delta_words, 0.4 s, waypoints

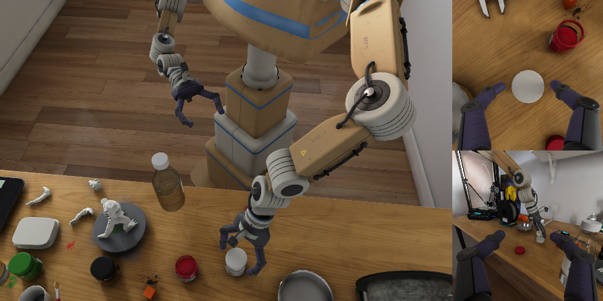R -59 663 577, 48 0 -88, -88 0 -48, 75, tips 0 -46 146, 0 46 146. L 24 816 244, -29 91 -31, -73 0 68, 74, tips 0 46 146, 0 -45 146. Camera 882, 0 82 57, 100 0 0

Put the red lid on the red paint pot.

R right 0 close 1t500500500i500500500 L right 1 up 24 away 2 close 2t500499500i500501500
